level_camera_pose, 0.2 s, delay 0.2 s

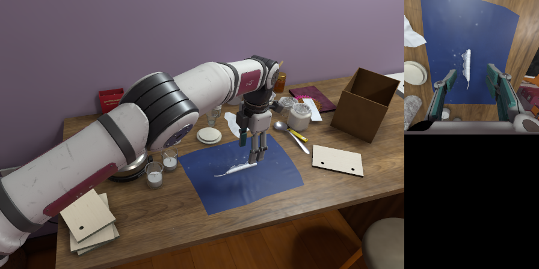R 147 617 666, 0 100 -1, 43 -1 -90, 62. Camera 1455, 1 65 76, 100 -2 0
R537654416500600499543499410062

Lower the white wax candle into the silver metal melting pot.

R537659418500600499541499409034
